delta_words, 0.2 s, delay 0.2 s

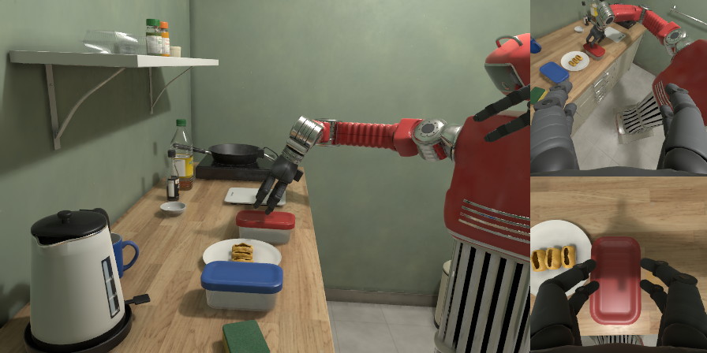R 10 385 1081, -46 89 2, 5 0 100, 61, tips 18 -39 147, 18 38 147, -18 41 147, -18 -39 147. L 419 74 664, -33 60 73, 86 -12 49, 126, tips 18 74 147, 18 -74 147, -18 -74 147, -18 74 147. Camera 494, 1 27 96, 100 -4 0

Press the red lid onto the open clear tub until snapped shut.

R left 56 down 11 away 3 tipaway 0t500500499i500500500m500498500r500500500 L right 0
